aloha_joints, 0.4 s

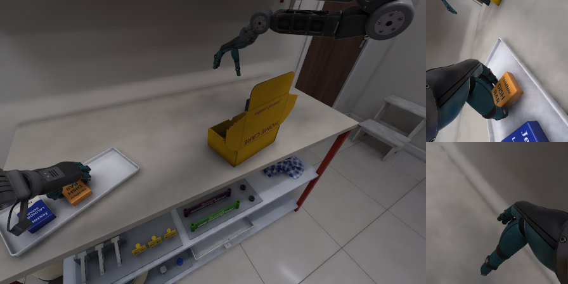R joints -56 15 10 143 10 -49 14, 256 -296 1055, 3 4 -100, 100 -8 2, 96, tips 15 -12 123, 21 106 124, 4 106 125, -13 107 122. L joints 37 58 -91 67 -18 36 16, 425 356 875, 45 -11 -89, 15 99 -5, 51, tips 15 -13 125, 21 -79 125, 4 -79 125, -12 -74 122. Torso joints 620. Base. Camera -74 460 1359, 33 -67 -66, -88 -48 5
[0.639, 1.008, -1.580, 1.169, -0.306, 0.633, 0.278, 0.53, 0.015, -0.013, 0.125, 0.021, -0.079, 0.125, 0.004, -0.079, 0.125, -0.012, -0.074, 0.122, -0.983, 0.265, 0.175, 2.492, 0.182, -0.855, 0.251, 1.00, 0.015, -0.012, 0.123, 0.021, 0.106, 0.124, 0.004, 0.106, 0.125, -0.013, 0.107, 0.122, 0.620, 0.000, 0.000, 0.000]

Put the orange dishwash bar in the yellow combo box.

[0.759, 1.153, -1.670, 1.465, -0.465, 0.596, 0.403, 0.35, 0.018, -0.055, 0.111, 0.020, -0.052, 0.119, 0.004, -0.064, 0.122, -0.012, -0.071, 0.122, -0.984, 0.266, 0.177, 2.493, 0.184, -0.855, 0.251, 1.00, 0.015, -0.012, 0.123, 0.021, 0.106, 0.124, 0.004, 0.106, 0.125, -0.013, 0.107, 0.122, 0.620, 0.000, 0.000, 0.000]
